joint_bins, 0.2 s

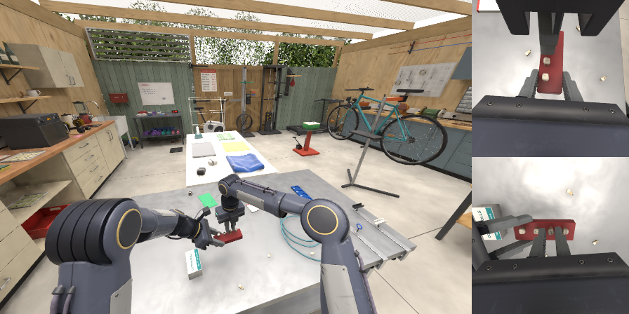R joints -13 55 33 64 -42 81 -158, 543 23 130, 0 2 -100, 43 -90 -1, 15. L joints -25 37 -32 103 62 48 62, 517 66 98, 24 -67 -70, -94 -34 0, 40. Torso joints 494. Base. Camera 66 0 691, 90 0 -43, 0 -100 0

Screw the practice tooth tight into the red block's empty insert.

129 130 132 127 125 130 103 35 128 128 128 128 128 128 128 69 128 128 128 128
